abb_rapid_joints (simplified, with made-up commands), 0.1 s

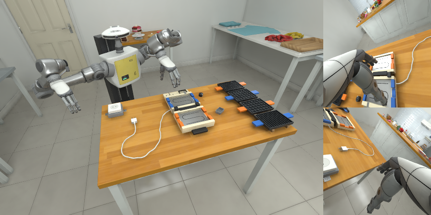R joints -24 84 64 126 95 -93 26, 394 -547 979, 0 0 -100, 100 0 0, 104, tips 9 -10 133, 25 112 135, 7 113 135, -11 113 131. L joints 112 32 -71 68 -101 87 -120, 671 -69 1019, 0 0 -100, -100 0 0, 104, tips 9 10 133, 25 -112 135, 6 -113 135, -11 -113 131. Torso joints 483. Base. Camera 1266 -670 1475, -59 53 -61, 70 71 -6
T_ROB_R: MoveAbsJ [-23.9,84.2,64.2,125.8,94.7,-92.6,26.4], v10, fine, tool0;
T_ROB_R: g_MoveTo 103.7;
T_ROB_R: Set_thumb [8.8,-10.0,133.1];
T_ROB_R: Set_index [24.9,112.2,134.9];
T_ROB_R: Set_middle [6.5,112.7,135.3];
T_ROB_R: Set_ring [-11.4,113.1,131.3];
T_ROB_L: MoveAbsJ [112.1,32.0,-71.3,67.8,-101.2,86.6,-120.0], v10, fine, tool0;
T_ROB_L: g_MoveTo 103.7;
T_ROB_L: Set_thumb [8.8,9.9,133.1];
T_ROB_L: Set_index [24.9,-112.5,134.9];
T_ROB_L: Set_middle [6.5,-112.6,135.3];
T_ROB_L: Set_ring [-11.4,-113.3,131.3];
Set_torso [482.9];
Set_base [0.0,0.0,0.0];

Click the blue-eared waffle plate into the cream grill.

Set_base [25.1,61.2,-2.9];
